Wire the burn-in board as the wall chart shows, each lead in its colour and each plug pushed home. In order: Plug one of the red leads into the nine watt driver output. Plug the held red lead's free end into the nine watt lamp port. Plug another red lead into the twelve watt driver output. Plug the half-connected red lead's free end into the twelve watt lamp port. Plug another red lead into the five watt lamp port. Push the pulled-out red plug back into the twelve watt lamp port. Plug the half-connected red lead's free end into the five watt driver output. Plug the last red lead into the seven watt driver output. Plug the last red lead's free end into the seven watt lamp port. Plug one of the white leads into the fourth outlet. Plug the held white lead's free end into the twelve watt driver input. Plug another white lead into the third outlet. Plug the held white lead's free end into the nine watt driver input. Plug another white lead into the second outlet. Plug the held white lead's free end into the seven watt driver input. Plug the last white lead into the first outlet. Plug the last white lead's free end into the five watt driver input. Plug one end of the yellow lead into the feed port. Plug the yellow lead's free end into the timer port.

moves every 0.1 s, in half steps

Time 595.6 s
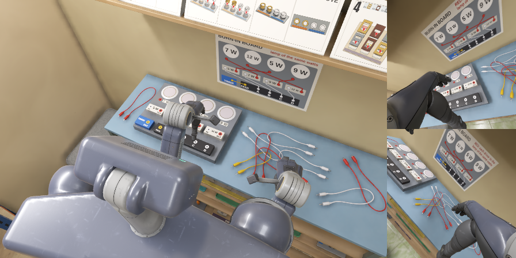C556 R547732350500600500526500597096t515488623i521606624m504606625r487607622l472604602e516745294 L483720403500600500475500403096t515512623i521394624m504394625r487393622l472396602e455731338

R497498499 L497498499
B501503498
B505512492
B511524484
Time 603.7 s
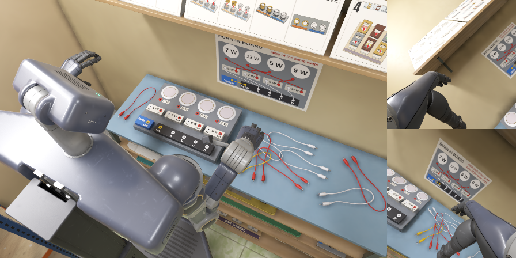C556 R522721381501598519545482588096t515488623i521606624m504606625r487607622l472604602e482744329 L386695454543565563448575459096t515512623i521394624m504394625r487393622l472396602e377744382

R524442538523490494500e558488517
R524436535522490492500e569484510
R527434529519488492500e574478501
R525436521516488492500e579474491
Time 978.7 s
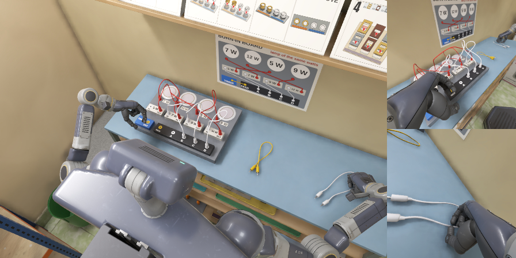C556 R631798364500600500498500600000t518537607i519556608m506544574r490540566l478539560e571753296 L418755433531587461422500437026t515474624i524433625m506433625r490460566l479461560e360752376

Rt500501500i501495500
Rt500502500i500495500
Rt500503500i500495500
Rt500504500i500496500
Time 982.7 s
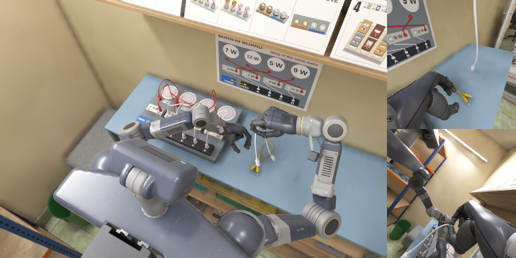C556 R529704381439577521428436525000t518539607i519551608m507545563r490543556l478541551e575741319 L524767402524587456412499452024t515473624i524434625m506434625r490460566l478461560e415751415

hold
R497498499
hold
hold
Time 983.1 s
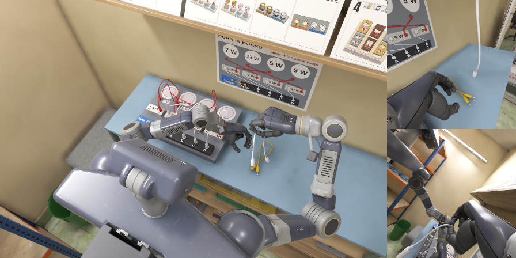C556 R529704382439576521428436525000t518539607i519551608m507545563r490543556l478541551e575741319 L524767403524587456413500452024t515473624i524434625m506434625r490460566l478461560e415751415

hold
hold
hold
hold
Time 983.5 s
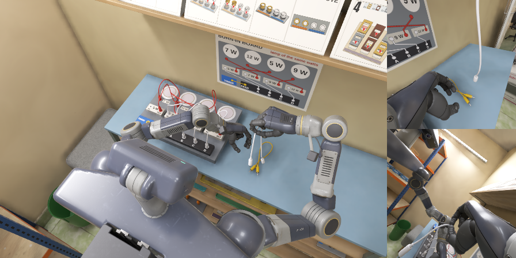C556 R529704382439576521428435525000t518539607i519551608m507545563r490543556l478541551e575741319 L524767403524587456413500451024t515473624i524434625m506434625r490460566l478461560e415751415

hold
hold
hold
hold
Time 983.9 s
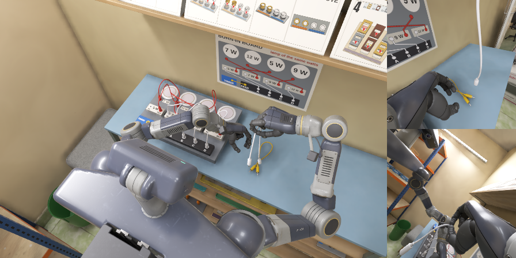C556 R529704382439576521428435525000t518539607i519551608m507545563r490543556l478541551e575741319 L524767403524587456413500451024t515473624i524434625m506434625r490460566l478461560e415751415

hold
hold
hold
hold
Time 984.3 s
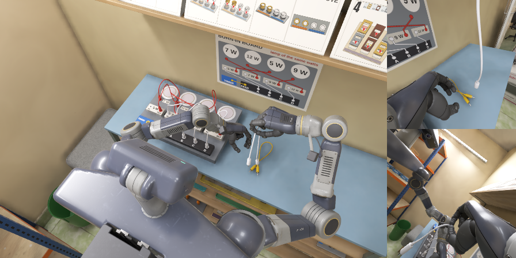C556 R529704382439576521428435525000t518539607i519551608m507545563r490543556l478541551e575741319 L524767403524587456413500451024t515473624i524434625m506434625r490460566l478461560e415751415

hold
hold
hold
hold
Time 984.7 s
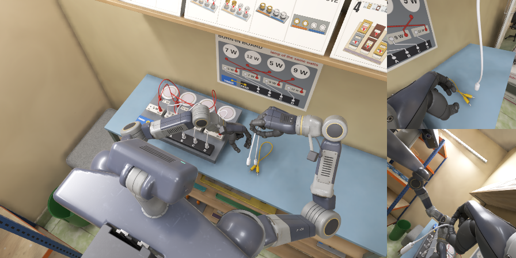C556 R529704382439576521428435525000t518539607i519551608m507545563r490543556l478541551e575741319 L524767403524587456413500451024t515473624i524434625m506434625r490460566l478461560e415751415

hold
hold
hold
hold
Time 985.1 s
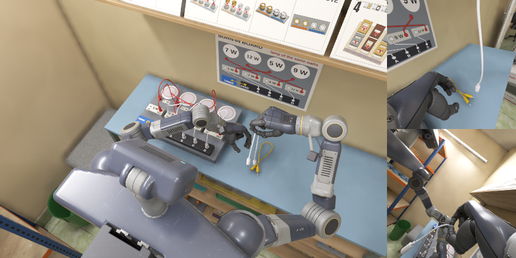C556 R529704382439576521428435525000t518539607i519551608m507545563r490543556l478541551e575741319 L524767403524587456413500451024t515473624i524434625m506434625r490460566l478461560e415751415

hold
hold
hold
hold
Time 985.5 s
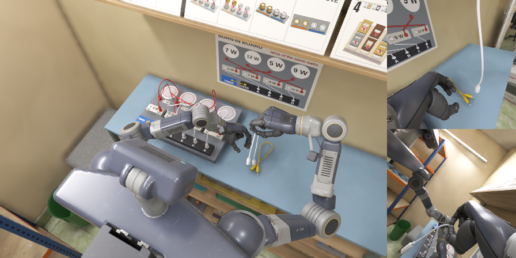C556 R529704382439576521428435525000t518539607i519551608m507545563r490543556l478541551e575741319 L524767403524587456413500451024t515473624i524434625m506434625r490460566l478461560e415751415

hold
hold
hold
hold
L504500491498502497500
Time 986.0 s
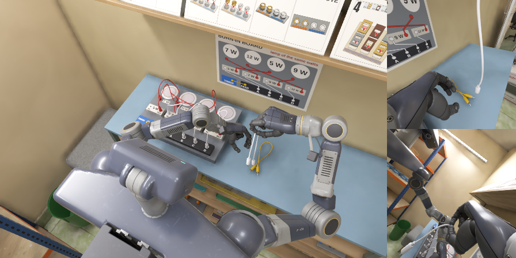C556 R529704382439576521428435525000t518539607i519551608m507545563r490543556l478541551e575741319 L524767403524587456413500451024t515473624i524434625m506434625r490460566l478461560e415751415

L511502479494502494500
L518502463494500494500
L522498456
L518498461499500498500
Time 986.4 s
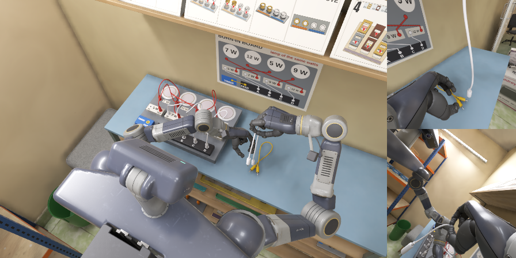C556 R529704382439576521428436525000t518539607i519551608m507545563r490543556l478541551e575741319 L528768397527584453412501452024t515473624i524434625m506434625r490460566l478461560e418753413

L512498474
L506498487
L500498496
hold
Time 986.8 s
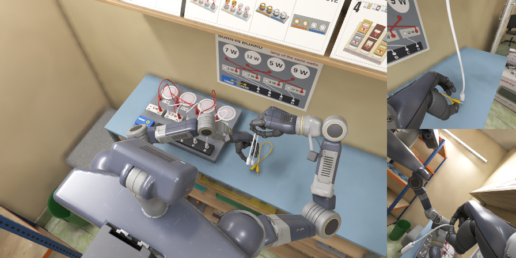C556 R529704382439576521428435525000t518539607i519551608m507545563r490543556l478541551e575741319 L530767392527584453412501452024t515473624i524434625m506434625r490460566l478461560e420753413

hold
L497498495t500499500i500501500
L496498490499498503500t500494499i500503499m500502499r500500499l501500499
L503498482t500499500i500501500m500501500r499500500l501500500
L509498476t500495499i500502499m500503499r500500499l500500499e514492503
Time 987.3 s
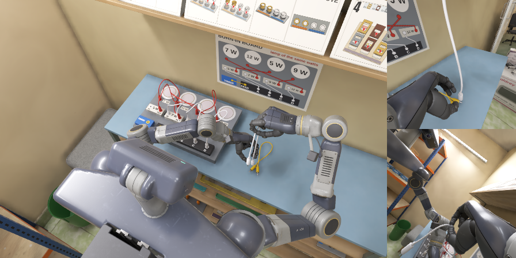C556 R529704382439576521428435525000t518539607i519551608m507545563r490543556l478541551e575741319 L530767391526584453413500451020t515470624i524435625m506435625r490460566l479461559e421753413

L508498479t500501501i500500501m500500501r500500501l500500501
L505498485t500498500i500501500m500501500r500500499l500501500
L502498492t501494498i499503499m500503499r500500498l500500498
Lt500501500i500500501m500500501r500500501l501500500
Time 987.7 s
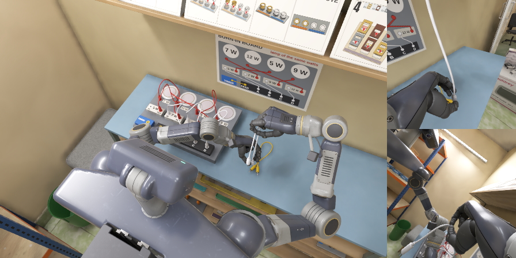C556 R529704382439576521428435525000t518539607i519551608m507545563r490543556l478541551e575741319 L532767387526584453413500451015t515467623i523437625m506437624r490460565l479461559e423752413

Li500499501m500499501r500500501l500500501
Lt499501502i501501501m500502501
Lt500498501i500506500m500505500
Lt500496501i500506500m500505500
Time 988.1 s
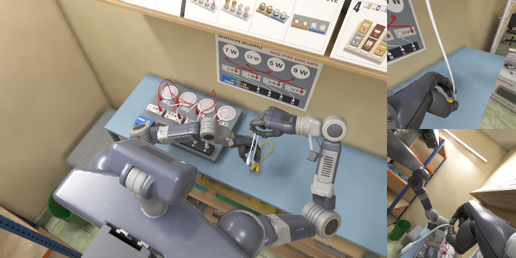C556 R529704382439576521428435525000t518539607i519551608m507545563r490543556l478541551e575741319 L532767387526584453413500451016t515469624i524437626m506438626r490460566l478461560e423752413

Lt500495500i500507500m500506500
Lt500495500i500507500m500505500
Lt500499499i500502499m500506499
Lt500496499i499504499m500502499
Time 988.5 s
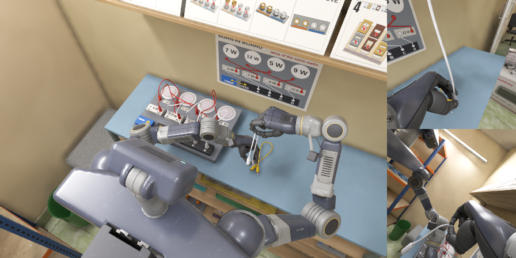C556 R529704382439576521428435525000t518539607i519551608m507545563r490543556l478541551e575741319 L532767387526584453413500451007t515466625i524444627m506444626r490460566l478461560e423752413

Lt501490497i499505498m500502498r500500499l501500499
Lt502485496i498507498m499504498r500500497l501500497
Lt502484495i498508497m499506497
Lr500500497l501500497
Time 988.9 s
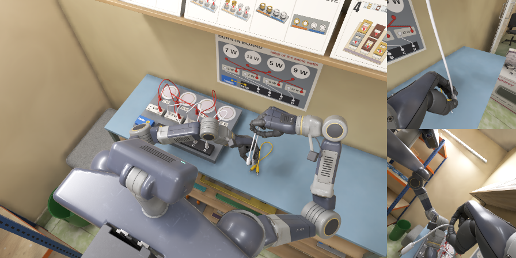C556 R529704382439576521428435525000t518539607i519551608m507545563r490543556l478541551e575741319 L532767387526584453413500451005t514464625i524444626m506444626r490460564l479461557e423752413

Li498509497m500507497r500500497l501499497
Lr500500497
hold
Lr500500497l500500498
